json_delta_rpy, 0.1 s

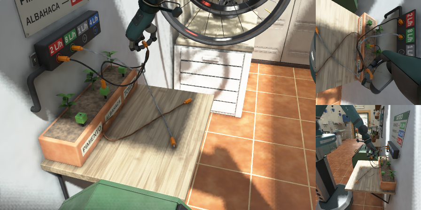R 617 -56 232, 2 -52 -86, 67 64 -38, 1, tips 18 34 106, 19 56 108, 6 45 63. Base. Camera 218 724 619, 34 -74 -58, -91 -41 -2

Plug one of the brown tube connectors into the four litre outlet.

{"arm": {"position": {"x": 7.0, "y": 0.7, "z": 2.5}, "rotation": {"roll": -1.4, "pitch": 0.9, "yaw": 3.7}, "grip": 0.00}}
